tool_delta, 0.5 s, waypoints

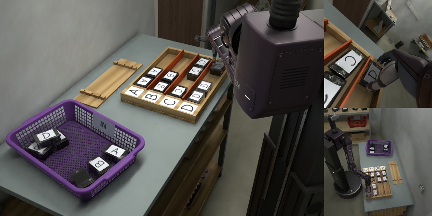R 253 852 1467, 1 100 1, 49 -1 87, 70, tips 12 -2 105, 18 81 106, 4 81 105, -10 82 102, -23 80 90. Base. Camera 924, 0 61 79, 100 -1 0

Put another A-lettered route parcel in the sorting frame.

R499499518500500499501t500500500i500500500m500499500r500500500l500501500 B500500500
